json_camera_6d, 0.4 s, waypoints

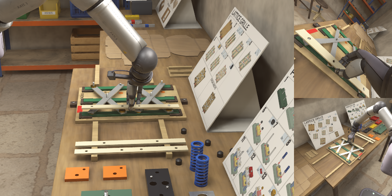R -49 20 1416, -13 91 39, -7 -40 92, 17, tips 13 24 104, 18 54 105, 4 54 105, -11 55 102. Base. Camera 628, 1 -92 -40
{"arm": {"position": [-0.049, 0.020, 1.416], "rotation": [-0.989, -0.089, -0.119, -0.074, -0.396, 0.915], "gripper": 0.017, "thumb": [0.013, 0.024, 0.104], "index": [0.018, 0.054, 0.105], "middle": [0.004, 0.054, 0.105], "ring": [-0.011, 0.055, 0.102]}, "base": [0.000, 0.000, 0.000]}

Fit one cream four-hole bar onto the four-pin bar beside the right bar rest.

{"arm": {"position": [-0.048, 0.025, 1.418], "rotation": [-0.990, -0.079, -0.114, -0.074, -0.397, 0.915], "gripper": 0.022, "thumb": [0.013, 0.021, 0.105], "index": [0.018, 0.057, 0.106], "middle": [0.004, 0.058, 0.105], "ring": [-0.010, 0.059, 0.102]}, "base": [0.000, 0.000, 0.000]}
